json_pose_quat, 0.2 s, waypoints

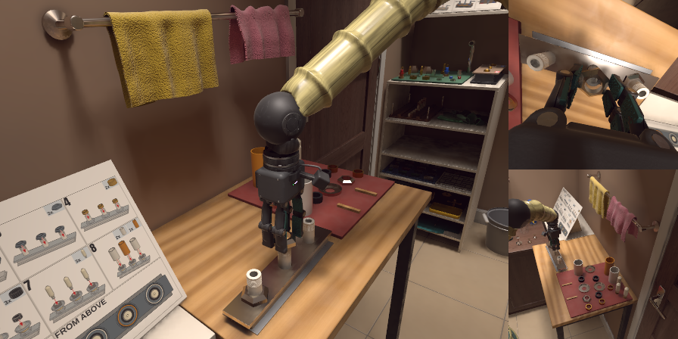R 702 81 934, 1 0 -100, 8 100 0, 47. Camera 444 556 1315, 50 -76 -41, -85 -53 -6
{"arm": {"position": [0.702, 0.081, 0.934], "rotation": [0.003, 0.042, 0.999, -0.002], "gripper": 0.047}}

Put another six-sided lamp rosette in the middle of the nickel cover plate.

{"arm": {"position": [0.702, 0.081, 0.930], "gripper": 0.033}}
